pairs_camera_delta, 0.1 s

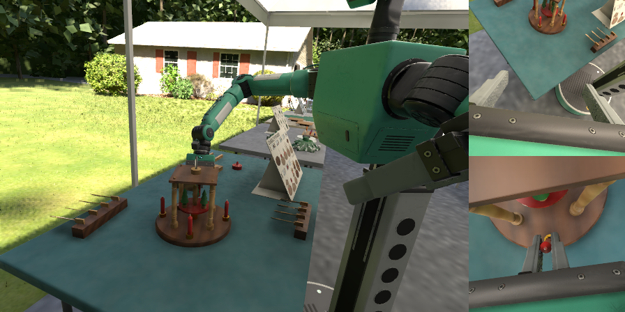R -140 115 981, -6 99 -15, -100 -6 -5, 13. L 164 27 243, -37 40 84, 90 -5 43, 110. Base. Camera 515, 8 -95 -30

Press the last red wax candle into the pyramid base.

R: position x=-1 y=+0 z=+0 rotation rx=+0.1 ry=+0.1 rz=+0.0 grip=-13 | L: position x=+0 y=+0 z=+0 | base forward=+0 left=+0 turn_left=+0.0
